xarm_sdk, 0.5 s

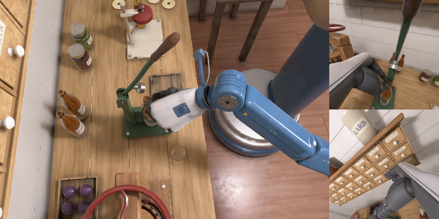R 666 -108 778, 22 92 -33, 95 -28 -14, 136, tips 21 -15 175, 30 148 177, 6 149 178, -18 150 173, -40 147 146. L 657 279 265, 37 -53 -77, -82 -57 -1, 0, tips 21 -52 177, 23 -77 178, 9 -62 96, -14 -59 86, -30 -57 78. Camera 618 623 1046, 1 -36 -93, -100 8 -4
right.set_servo_cartesian([666.1, -107.9, 778.0, -156.6, -68.8, 51.7])
right.set_gripper_position(850)
right.move_thumb(21.2, -15.5, 175.3)
right.move_index(29.9, 148.4, 177.0)
right.move_middle(5.6, 149.1, 178.0)
right.move_ring(-17.8, 149.7, 172.7)
right.move_little(-39.9, 147.0, 145.9)
left.set_servo_cartesian([656.5, 278.6, 264.8, -179.6, -40.0, -55.3])
left.set_gripper_position(0)
left.move_thumb(21.0, -52.1, 176.8)
left.move_index(23.1, -76.5, 178.4)
left.move_middle(9.0, -62.4, 96.0)
left.move_ring(-14.1, -58.8, 85.5)
left.move_little(-30.2, -57.5, 77.5)

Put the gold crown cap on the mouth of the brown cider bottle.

right.set_servo_cartesian([666.3, -108.0, 777.9, -156.6, -68.9, 51.8])
left.set_servo_cartesian([668.0, 273.6, 263.6, -179.6, -40.1, -55.3])
left.move_thumb(21.2, -56.5, 175.7)
left.move_index(23.5, -72.2, 177.2)
left.move_middle(9.0, -62.5, 95.9)
left.move_ring(-14.2, -59.0, 84.9)
left.move_little(-29.6, -57.5, 77.6)
